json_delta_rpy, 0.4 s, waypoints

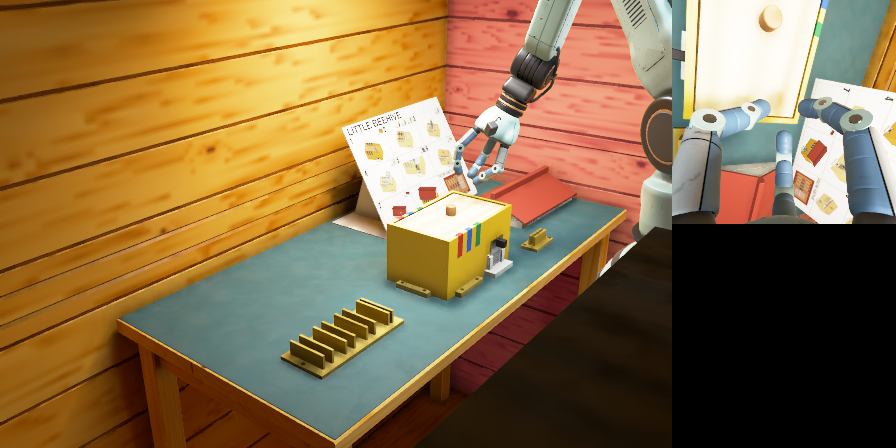R 385 -279 183, 43 19 -88, 79 -55 27, 33, tips 0 -24 147, 21 12 147, -21 12 147. Base. Camera 71 1117 663, 38 -84 -39, -92 -40 -3

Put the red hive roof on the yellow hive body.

{"arm": {"position": {"x": -24.5, "y": -144.5, "z": -0.3}, "rotation": {"roll": -5.8, "pitch": 11.0, "yaw": 4.4}, "thumb": {"thumb_x": 0.0, "thumb_y": -0.1, "thumb_z": 0.1}, "index": {"index_x": -0.1, "index_y": 0.0, "index_z": 0.0}, "middle": {"middle_x": -0.1, "middle_y": 0.0, "middle_z": -0.1}}}
